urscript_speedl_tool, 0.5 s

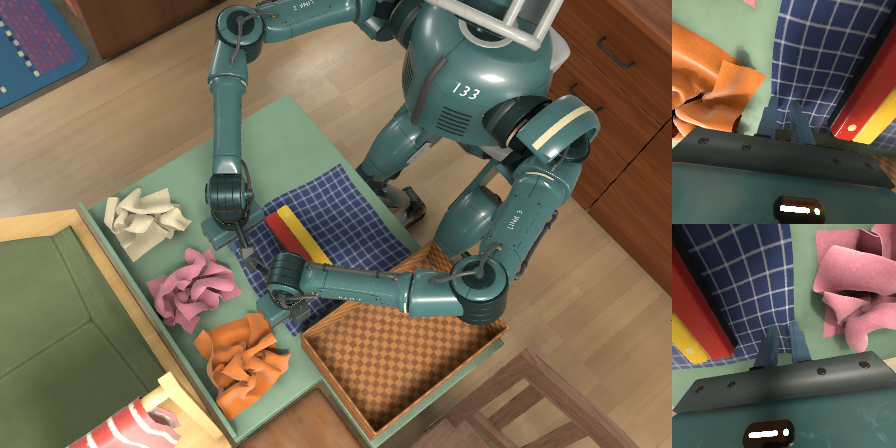R -145 1199 509, 0 100 -1, -80 -1 -60, 17. L -37 1199 364, -1 100 0, 79 0 61, 18. Base. Camera 1212, 4 91 42, 100 -4 0

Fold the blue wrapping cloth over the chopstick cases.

speedl(in_tool([-0.002, -0.010, 0.000, 0.01, 0.01, 0.00]), a=5) # right
rq_move(237) # right
speedl(in_tool([0.001, 0.011, 0.000, -0.01, 0.00, 0.00]), a=5) # left
rq_move(237) # left
set_base([0.000, 0.000, 0.000])
